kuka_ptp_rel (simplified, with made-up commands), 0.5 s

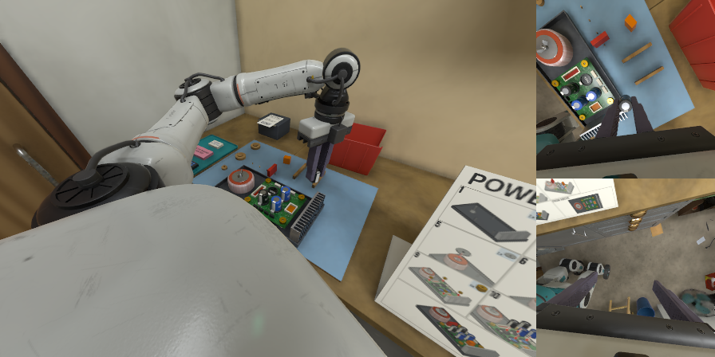R joints 30 116 -6 119 123 -100 24, 275 -416 216, 0 0 -100, 0 -100 0, 128. L joints 91 63 -76 105 -86 104 -49, 437 326 107, 0 1 -100, 100 -3 0, 27. Torso joints 362. Base. Head 58 42. Camera 115 70 438, 40 63 -67, 84 -54 0

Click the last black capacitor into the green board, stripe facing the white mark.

R: PTP_REL {A1 0.03, A2 -0.05, A3 -0.07, A4 0.05, A5 -0.06, A6 0.04, A7 0.03}
L: PTP_REL {A1 1.75, A2 6.92, A3 -0.46, A4 5.83, A5 2.53, A6 0.49, A7 -20.73}
L: GRIP(0.0)
